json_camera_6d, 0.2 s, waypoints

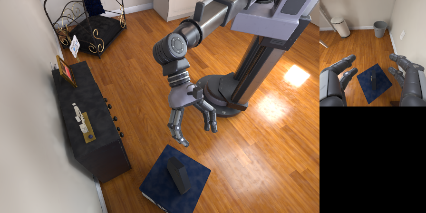R 106 79 488, 33 93 14, -89 35 -28, 78, tips 18 -47 147, 18 47 147, -18 47 147, -18 -47 147. Camera 1225, 3 -58 -82
{"arm": {"position": [0.106, 0.079, 0.488], "rotation": [0.313, 0.033, -0.949, -0.892, 0.354, -0.282], "gripper": 0.078, "thumb": [0.018, -0.047, 0.147], "index": [0.018, 0.047, 0.147], "middle": [-0.018, 0.047, 0.147], "ring": [-0.018, -0.047, 0.147]}}

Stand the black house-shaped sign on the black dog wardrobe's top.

{"arm": {"position": [0.105, 0.104, 0.525], "rotation": [0.310, 0.021, -0.951, -0.891, 0.356, -0.283], "gripper": 0.078, "thumb": [0.018, -0.047, 0.146], "index": [0.018, 0.047, 0.147], "middle": [-0.018, 0.047, 0.147], "ring": [-0.018, -0.047, 0.147]}}
